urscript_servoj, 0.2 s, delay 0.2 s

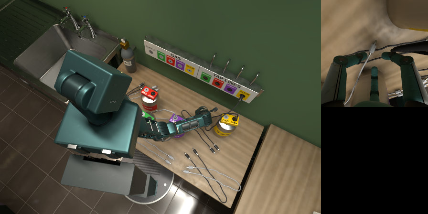R joints 64 20 72 37 -75 111, 332 -368 79, 0 1 -100, -100 -1 0, 41, tips 0 -29 152, 25 14 152, -25 14 153. Torso joints 772. Base. Camera -132 -202 1293, 40 8 -91, 15 -99 -2
servoj([1.1144, 0.3492, 1.2485, 0.6445, -1.3161, 1.9436])
rq_move(184)
set_thumb([0.000, -0.029, 0.152])
set_index([0.025, 0.014, 0.152])
set_middle([-0.025, 0.014, 0.153])
set_torso([0.772])
set_base([0.000, 0.000, 0.0000])

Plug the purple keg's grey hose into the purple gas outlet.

servoj([1.1161, 0.3568, 1.2044, 0.6552, -1.2971, 1.9050])
rq_move(183)
set_middle([-0.025, 0.015, 0.152])
set_base([0.000, 0.000, 0.0004])
